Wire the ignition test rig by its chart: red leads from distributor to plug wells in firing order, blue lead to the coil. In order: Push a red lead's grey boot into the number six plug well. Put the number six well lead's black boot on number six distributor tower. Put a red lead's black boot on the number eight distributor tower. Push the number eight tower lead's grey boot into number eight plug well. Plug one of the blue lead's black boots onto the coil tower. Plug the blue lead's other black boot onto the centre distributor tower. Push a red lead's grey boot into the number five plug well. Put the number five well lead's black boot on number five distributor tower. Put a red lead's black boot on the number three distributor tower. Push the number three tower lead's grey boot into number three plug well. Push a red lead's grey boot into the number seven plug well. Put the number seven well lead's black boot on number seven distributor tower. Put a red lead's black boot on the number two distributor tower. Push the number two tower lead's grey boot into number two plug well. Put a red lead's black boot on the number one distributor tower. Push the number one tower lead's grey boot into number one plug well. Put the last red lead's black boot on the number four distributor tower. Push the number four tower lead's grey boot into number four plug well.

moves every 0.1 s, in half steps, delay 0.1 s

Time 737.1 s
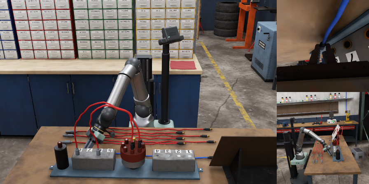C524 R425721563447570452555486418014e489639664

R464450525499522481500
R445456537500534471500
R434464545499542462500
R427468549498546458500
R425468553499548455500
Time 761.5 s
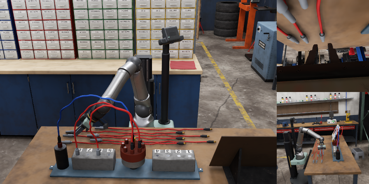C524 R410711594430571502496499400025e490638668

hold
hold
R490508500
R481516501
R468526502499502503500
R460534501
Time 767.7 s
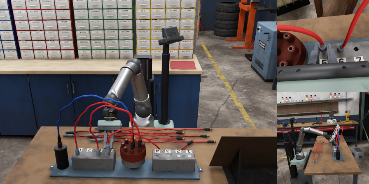C524 R461698537497570429400501505018e491639663

R500530500
R499534498502500499500
R499532498
R499536498
R499532498
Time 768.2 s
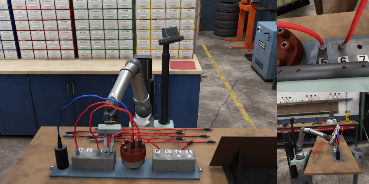C524 R461703537497569428400501506018e490640663

R499524498
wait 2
R500516500
R500508500
R502502499
R500496500
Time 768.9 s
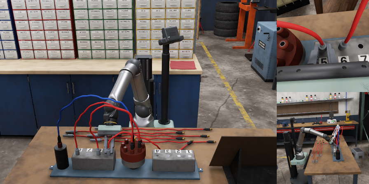C524 R461704537497570428400501506018e490640663

R501494502
hold
hold
R500500500
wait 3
R500500500500500500510
R500500500500500500507
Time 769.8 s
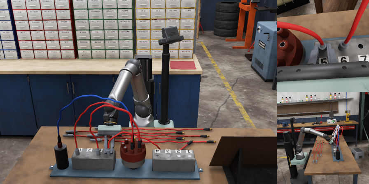C524 R461704537497570429400501506018e490640662

hold
hold
R501496504
R502488511
R502476521
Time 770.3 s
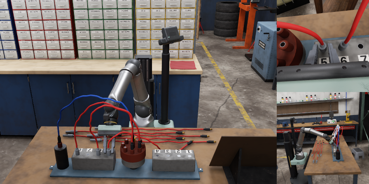C524 R461704537497570429400501506025e490640663

R501464533
R506454549503502501497
R515448562509504499500
R528448570517506496500
R545454578527512494500
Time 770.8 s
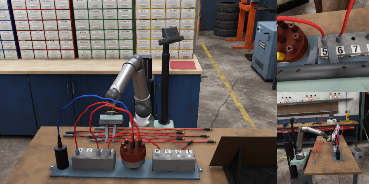C524 R463693548496572431400501507022e495636673

R564464580537520494500
R580478576545524491500
R595496566551526487500
R608514552552526484500
R619530540551526482500
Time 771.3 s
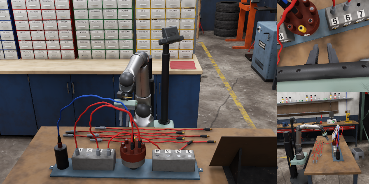C524 R481685569493592461403503525022e501634681

R625538531551526480500
R626542526550526478500
R625544524549524476500
R626544521548524475500
R621544515546526471500
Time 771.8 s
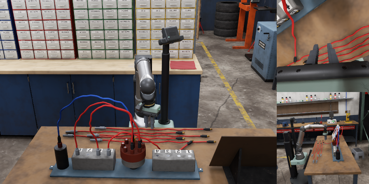C524 R514694578507600506413503549022e503638664

R615546509544526468500
R612546504543526464500
R606546503541524465500
R595540501535522469500
R577530499526518475500
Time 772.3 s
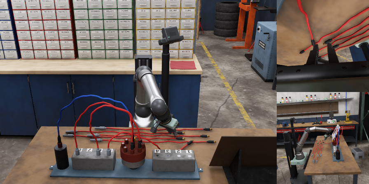C524 R545706580539583539428501569022e505647646

R552522499518514480500
R532514498511508488500
R514506500506504494500
hold
R500500500
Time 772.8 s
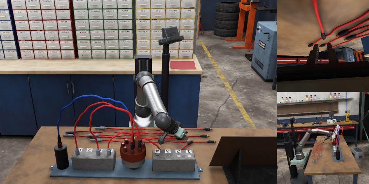C524 R557711580555570546436500577022e506651640

hold
R503502501
R507508507502498499500
R515518514502496496500
R525530522504494495500
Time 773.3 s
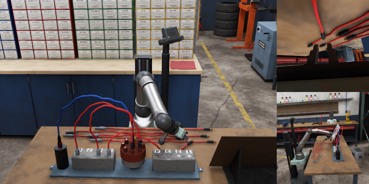C524 R558713581555569547435500576022e506651640

R531538528504494495500
R531542528503496498500
R526540524502496499500
R518534517
R508526509
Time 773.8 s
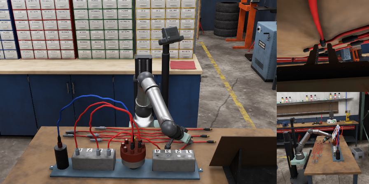C524 R566723588555566552432500573022e508652639

R502518503
R500510500
hold
R500504500500500500479
hold
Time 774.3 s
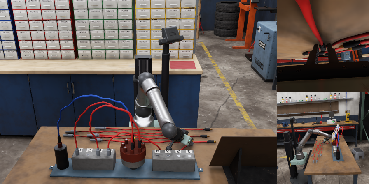C524 R567726589555566552432500573020e508652638

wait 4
R502496499
R502486499
R497468499497500502500
R491456497495498503500
R478448493488494508500
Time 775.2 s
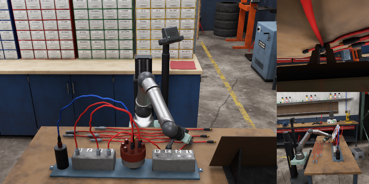C524 R566722589555566551432500573014e508651640

R462444487478490515500
R443442480467484522500
R429446473460478530500
R421448469455476533500
R417448467451474535500
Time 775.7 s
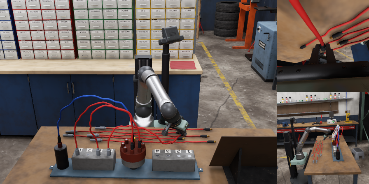C524 R554708584537585538423505564014e508645649

R413446465449474535500
R412446463448474533500
R412448463445476530500
R413450460445476525500
R412452458442474522500
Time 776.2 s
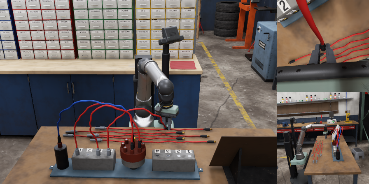C524 R531693575504600497409505541014e508638665

R413456457442474518500
R414456459441474516500
R418458457442474515500
R429466456452478511500
R443480452461484507500
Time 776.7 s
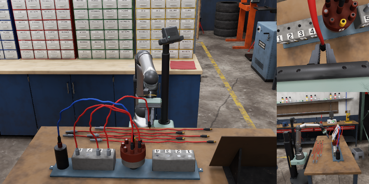C524 R508681563495584446401504515014e505633686

R462498448475490505500
R479510447485494503500
R487516449492498503500
R494516456
R500514468
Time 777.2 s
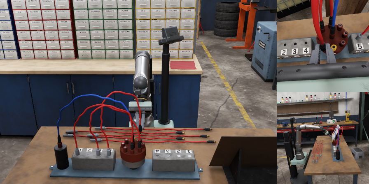C524 R498680550497570429400502505014e504634682

R499510481
R499502491
hold
hold
hold
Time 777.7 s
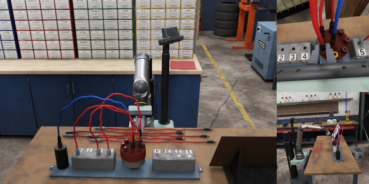C524 R498682545497570428400501505014e503634677

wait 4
R501506502498500501500
R501512502
R501518502498500501500
R498522501
R499524503
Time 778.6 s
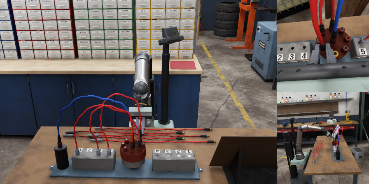C524 R498684545497569428400501505014e503634677

R501528502
R501528502
R501530502
R501526502
hold
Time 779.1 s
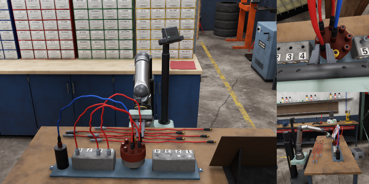C524 R498687545496567426400501505014e503634678

hold
R501516502
R503508501
R503502501
R501496502
hold
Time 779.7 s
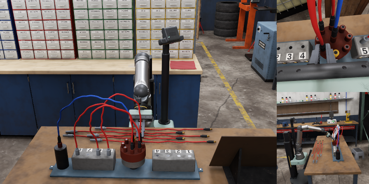C524 R498687545496569427400500505014e503634677

hold
hold
R500500500
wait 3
R500500500500500500510
R500500500500500500508
hold
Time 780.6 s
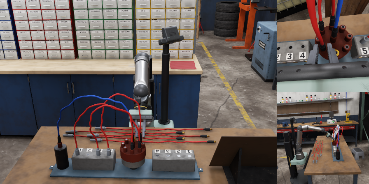C524 R498687545497569428400501505024e503634677

hold
R501496504
R502488511
R503478522
R507470536502502499500
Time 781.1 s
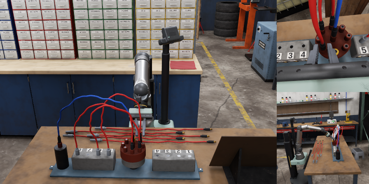C524 R498686546497569428400501505022e503634678

R516464549508508497500
R530468559517516496500
R547480565524524493500
R560496568537536490500
R574510566543544485500
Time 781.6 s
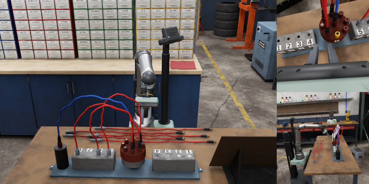C524 R507678562490579439402503520022e505633688

R580526564545546481500
R584538564545546477500
R586550560541546472500
R585556558541546468500
R587558557540548466500
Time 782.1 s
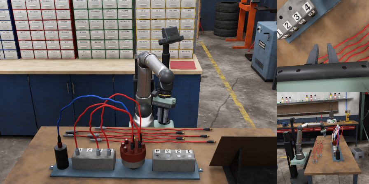C524 R529687579492598480421506561022e508634679

R587558554539548464500
R589554553534546460500
R588550552529546457500
R587542547522546454500
R585538544518546452500
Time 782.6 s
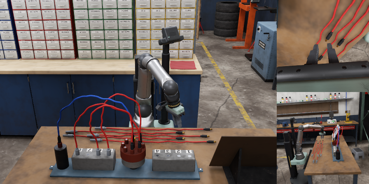C524 R552702594526596507457505590022e509635674

R585534544514546449500
R582530539512544451500
R571526534511540456500
R556522525510534464500
R538516517505526475500
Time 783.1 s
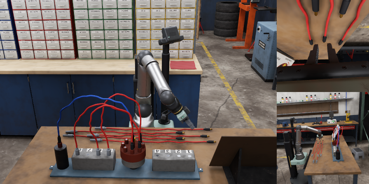C524 R573710604565576500497502600022e508633684

R521510510503516486500
R509504506501506494500
hold
hold
hold
R509506499
